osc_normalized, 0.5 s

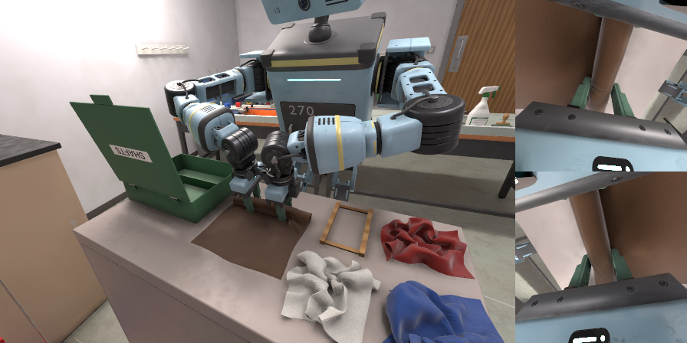R 430 -87 20, -23 1 -97, 97 0 -23, 38. L 429 16 20, -22 0 -98, -98 1 22, 38. Base. Camera 946 226 420, -78 -44 -44, -47 88 -5

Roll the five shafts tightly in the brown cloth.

[-0.033, 0.000, 0.034, -0.006, 0.383, 0.005, 0.40, -0.026, -0.002, 0.035, -0.007, 0.379, 0.000, 0.40, 0.000, 0.000, 0.000]
